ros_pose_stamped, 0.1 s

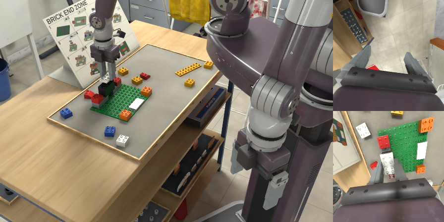R 346 -489 105, -1 0 -100, -56 83 1, 31. L 317 265 259, 0 0 -100, 0 100 0, 94. Base. Camera 713 592 832, -39 -68 -62, -87 49 1
right_pose: {position: {x: 0.3463, y: -0.4887, z: 0.1047}, orientation: {x: 0.294, y: -0.956, z: -0.003, w: 0.004}}
right_gripper: {position: 0.0307}
left_pose: {position: {x: 0.3172, y: 0.2652, z: 0.2589}, orientation: {x: 0.000, y: -1.000, z: 0.000, w: 0.001}}
left_gripper: {position: 0.0940}
base: {forward: 0.0000, left: 0.0000, turn_left: 0.000}

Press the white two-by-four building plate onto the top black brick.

right_pose: {position: {x: 0.3558, y: -0.4866, z: 0.0962}, orientation: {x: 0.301, y: -0.953, z: -0.001, w: 0.001}}
right_gripper: {position: 0.0213}
left_pose: {position: {x: 0.3170, y: 0.2652, z: 0.2590}, orientation: {x: 0.000, y: -1.000, z: 0.000, w: 0.000}}
